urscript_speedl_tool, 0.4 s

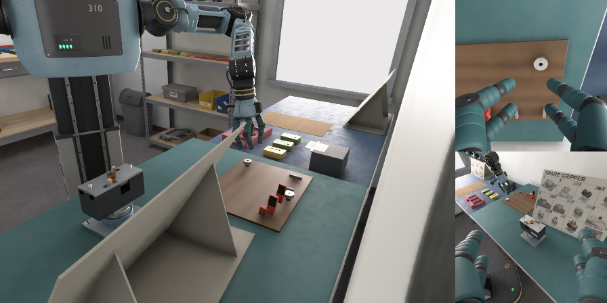R -512 108 509, 85 48 21, 21 6 -98, 112, tips 19 -66 131, 19 66 131, -19 66 131, -19 -66 131. L 84 357 842, 17 98 -12, 54 1 84, 37, tips 18 27 131, 19 -27 131, -19 -26 131, -19 26 131. Base. Camera 460, 2 42 91, 100 -4 0

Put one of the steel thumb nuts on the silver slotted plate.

speedl(in_tool([0.001, 0.000, 0.001, 0.00, 0.00, 0.00]), a=5) # right
rq_move(0) # right
set_thumb([0.000, 0.000, 0.000]) # right
set_index([0.000, 0.000, 0.000]) # right
set_middle([0.000, 0.000, 0.000]) # right
set_ring([0.000, 0.000, 0.000]) # right
speedl(in_tool([0.003, 0.025, 0.052, -0.02, 0.02, -0.06]), a=5) # left
rq_move(170) # left
set_thumb([0.000, 0.000, 0.000]) # left
set_index([0.000, 0.000, 0.000]) # left
set_middle([0.000, 0.000, 0.000]) # left
set_ring([0.000, 0.000, 0.000]) # left
set_base([0.000, 0.000, 0.000])
